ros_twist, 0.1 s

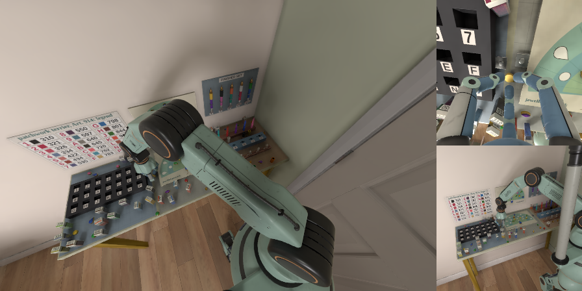R 479 362 827, 1 9 -100, -43 -90 -9, 18, tips 0 -17 146, 14 9 146, -15 9 146. Base. Camera 38 179 1532, 54 -25 -81, -42 -91 0

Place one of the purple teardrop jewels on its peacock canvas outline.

twist: {linear: {x: 0.003, y: 0.004, z: -0.063}, angular: {x: 0.00, y: 0.00, z: 0.00}}
gripper: {position: 0.021}
thumb: {thumb_x: 0.000, thumb_y: 0.000, thumb_z: 0.000}
index: {index_x: 0.000, index_y: 0.000, index_z: 0.000}
middle: {middle_x: 0.000, middle_y: 0.000, middle_z: 0.000}
cmd_vel: {linear: {x: 0.000, y: 0.000}, angular: {z: 0.00}}
